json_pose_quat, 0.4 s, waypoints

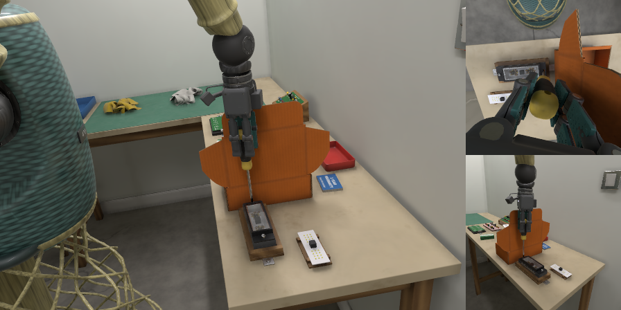R 560 -39 211, 0 4 -100, 39 92 4, 31. Camera 456 -809 549, 9 90 -42, 98 -15 -12
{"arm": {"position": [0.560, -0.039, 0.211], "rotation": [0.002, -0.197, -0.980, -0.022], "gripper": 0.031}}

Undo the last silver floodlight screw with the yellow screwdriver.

{"arm": {"position": [0.560, -0.041, 0.208], "rotation": [-0.007, 0.225, -0.974, -0.027], "gripper": 0.021}}
